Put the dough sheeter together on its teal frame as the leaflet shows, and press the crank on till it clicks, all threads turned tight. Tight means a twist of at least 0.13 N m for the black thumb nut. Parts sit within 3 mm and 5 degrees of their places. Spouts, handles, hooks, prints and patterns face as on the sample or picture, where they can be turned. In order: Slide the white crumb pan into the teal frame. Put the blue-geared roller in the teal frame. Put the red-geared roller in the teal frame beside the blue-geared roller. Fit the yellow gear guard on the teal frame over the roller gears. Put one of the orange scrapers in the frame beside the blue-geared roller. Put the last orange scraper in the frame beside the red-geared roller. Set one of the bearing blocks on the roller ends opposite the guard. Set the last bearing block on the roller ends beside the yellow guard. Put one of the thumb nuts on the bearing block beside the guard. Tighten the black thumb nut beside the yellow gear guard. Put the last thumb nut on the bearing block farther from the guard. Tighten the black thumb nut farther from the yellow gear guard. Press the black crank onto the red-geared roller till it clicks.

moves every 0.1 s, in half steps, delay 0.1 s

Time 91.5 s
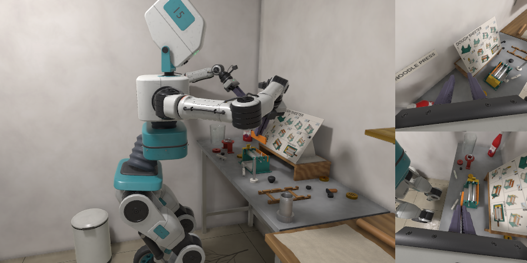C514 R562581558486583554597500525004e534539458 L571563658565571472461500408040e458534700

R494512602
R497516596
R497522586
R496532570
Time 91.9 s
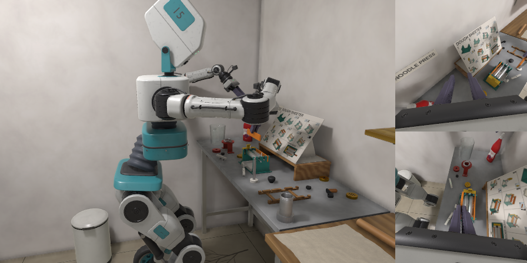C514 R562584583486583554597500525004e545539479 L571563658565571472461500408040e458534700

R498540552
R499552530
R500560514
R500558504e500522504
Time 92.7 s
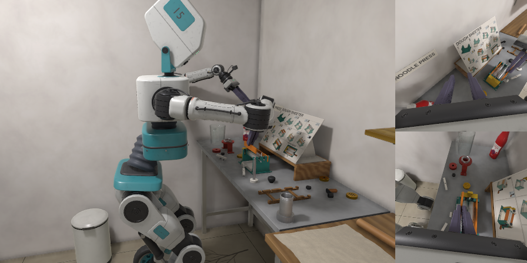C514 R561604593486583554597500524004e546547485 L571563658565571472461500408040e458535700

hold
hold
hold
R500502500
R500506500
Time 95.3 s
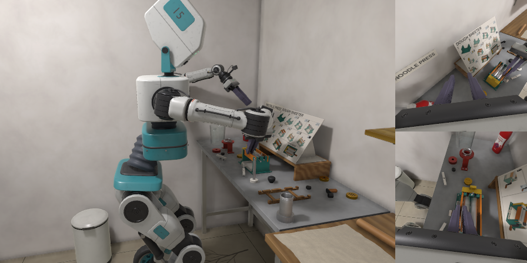C514 R561614593487583554597500524009e545553485 L571563658565571472461500408040e458535700

hold
R500500498
R500490496
R502472494
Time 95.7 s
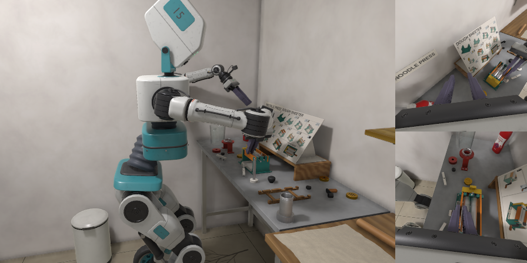C514 R561614592487583554597500524009e545553485 L571563658565571472461500408040e458535700

R502444492
R500426490
R496426494500498500500
R490440500500494502524
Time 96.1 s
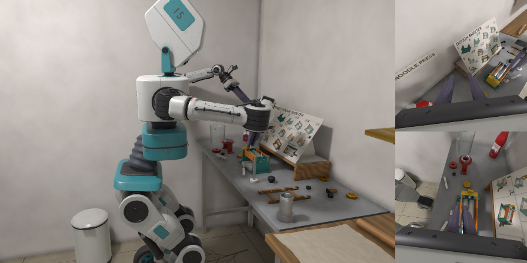C514 R561601591487583554597500524009e545548483 L571563658565571472461500408040e458535700

R471472515502488502500
R455508530506482502500
R440538546508478504500
R432556558508476506500
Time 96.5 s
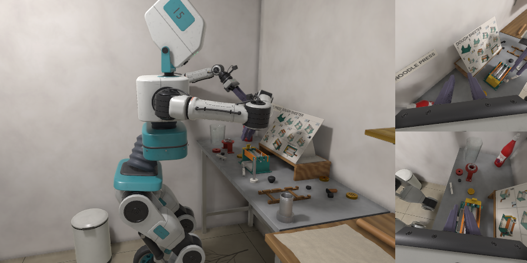C514 R554597595480581555594500534030e546546485 L571563658565571472461500408040e458535700

R432562564508474504500e502542554
R436562566508474504500e498544560
R446556562510478504500e494546558
R454548552508482502500
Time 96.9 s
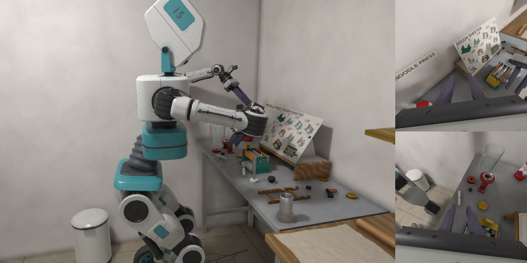C514 R538612611465576554584501554033e546558501 L571563658565571472461500408040e458534700

R469532537506488502500
R483518523504492502500
R494508510
hold
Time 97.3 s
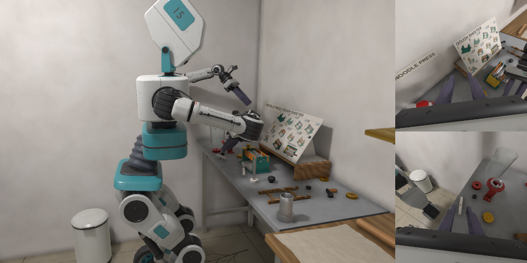C514 R534617616460574554580500559033e545562506 L571563658565571472461500408040e458534700

hold
R500502500
R496508506
R492516512
R485524517500502498500
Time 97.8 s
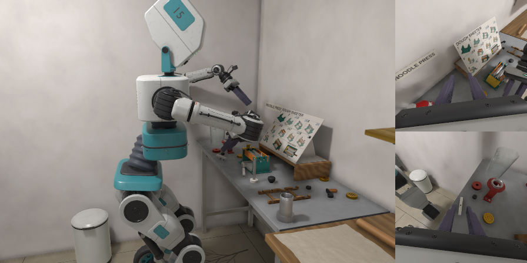C514 R533618617460574554581500559033e545563507 L571563658565571472461500408040e458534700

R483532521
R483532521
R487528520
R487520516
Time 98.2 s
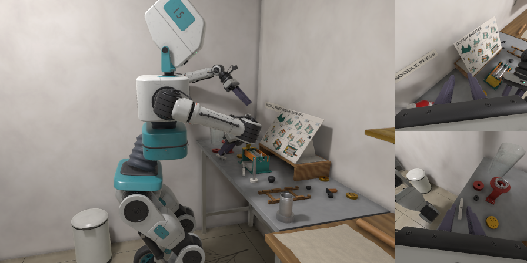C514 R530624621461574554581500559033e544566511 L571563658565571472461500408040e458534700

R492516512
R494512510
R496508506
R498504502
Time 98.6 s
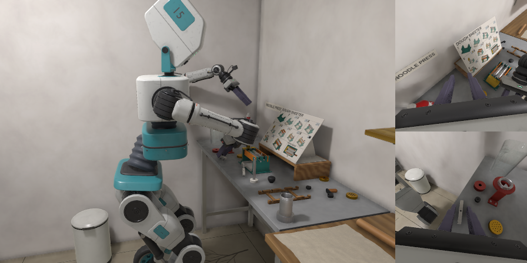C514 R528628624461574554581500559033e542568514 L571563658565571472461500408040e458534700

hold
hold
R500500500500500500467
hold
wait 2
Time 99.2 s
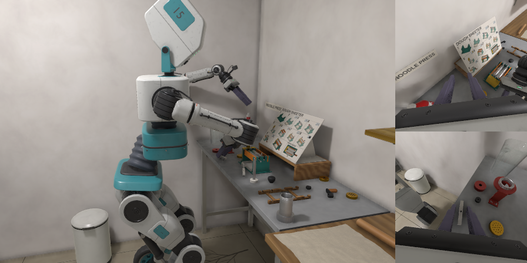C514 R528628624461574554581500559024e542568514 L571563658565571472461500408040e458534700

hold
hold
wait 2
R500490500
R502480500
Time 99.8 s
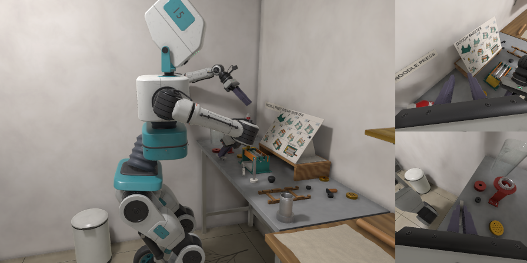C514 R528628624461574554581500559009e542568514 L571563658565571472461500408040e458534700

R504464498500502500500
R506452496500508500500
R520442489500522500500
R535436481500536500500
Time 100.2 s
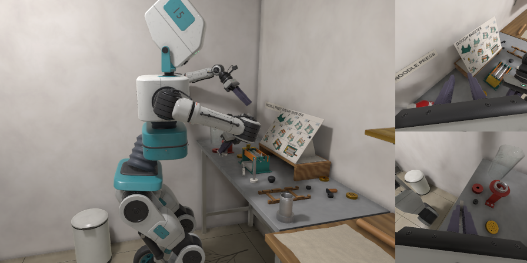C514 R528621624463575555583499556009e544564512 L571563658565571472461500408040e458534700

R547432474500546500500
R551432470500552502500
R553434468500556502500
R553436466500556500500
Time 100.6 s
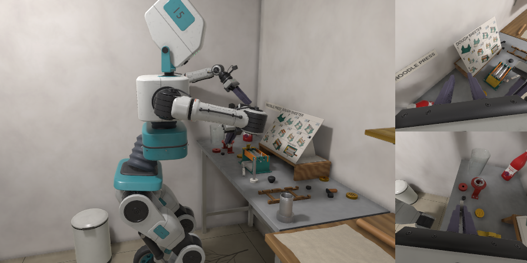C514 R539605618486575565598499521009e548550497 L571563658565571472461500408040e458534700

R553442464500556500500
R553452462500556502500
R551464460500556502500
R550474456500556500500
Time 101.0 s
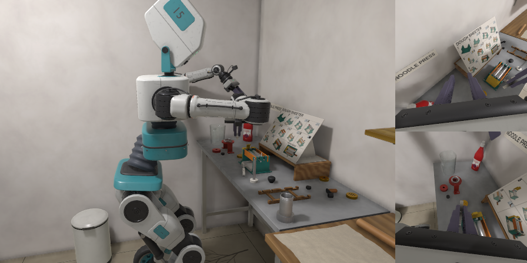C514 R550594610511574566599499484009e547543491 L571563658565571472461500408040e458534700

R548486452500556500500
R546496452500556500500
R544508450500556500500e502498502
R542516445500556500500 Le502500500
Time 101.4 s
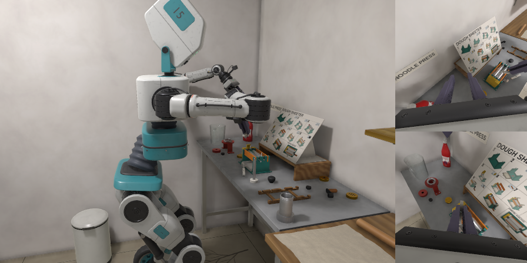C514 R560590600537574556584499445009e547541488 L571563658565571472461500408040e458534700

R540524443500556500500
R538528441500556500500
R536532441500556500500
R536530443500552500500
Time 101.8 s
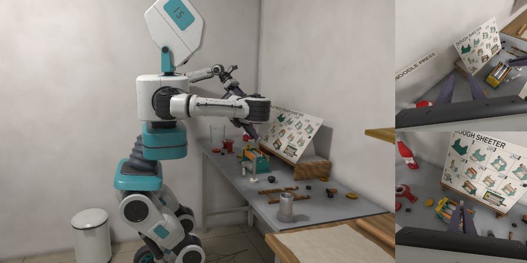C514 R569595588557574536554500416009e547543490 L571563658565571472461500408040e458534700

R526534457500540500500
R515534473500526500500
R506530486
R502522496500504500500
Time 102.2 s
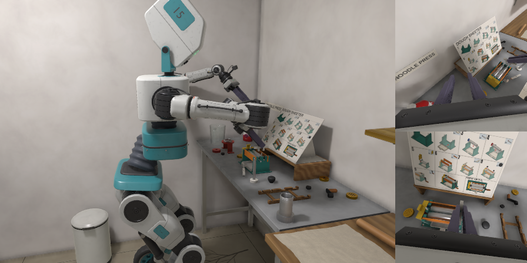C514 R574602578565574517526500403009e547548493 L571563658565571472461500408040e458534700

hold
R500504502
hold
hold
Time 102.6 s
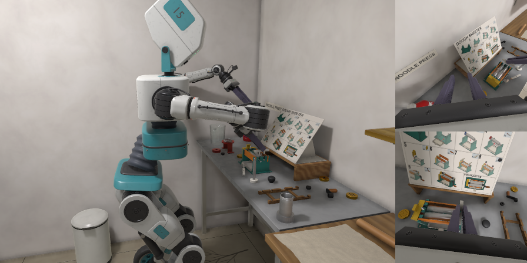C514 R575605578565574516524500403009e547550493 L571563658565571472461500408040e458534700

hold
R500502502500498502500
R502506502
R502510500
R500512500
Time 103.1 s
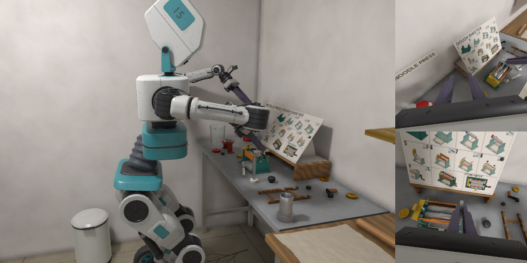C514 R575606578564575517525500403009e547550493 L571563658565571472461500408040e458534700

R500512500
R500512500
R500512500
R500512500
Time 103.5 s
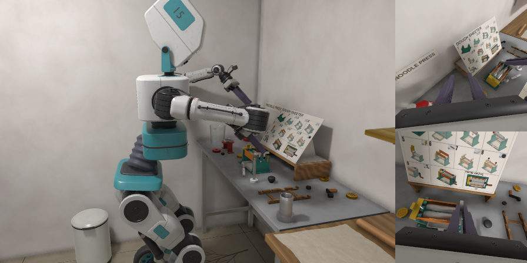C514 R575609578565575517525500403009e547552493 L571563658565571472461500408040e458534700

R498510500
R498510500
R500510500
R500508500
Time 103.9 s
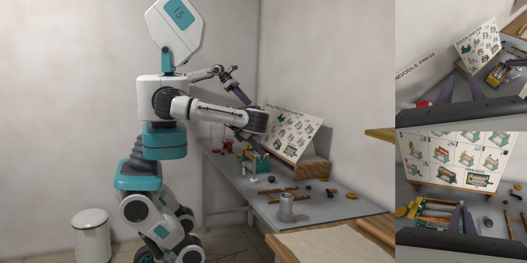C514 R575611578565574517525500403009e547553493 L571563658565571472461500408040e458534700

hold
hold
R500504500500500500510
R500504500500500500509
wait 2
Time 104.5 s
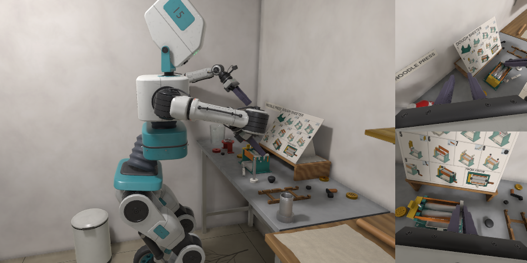C514 R575612578565575517525500403018e547553493 L571563658565571472461500408040e458534700

R500500500
hold
R498496500
R496492500
R492482498
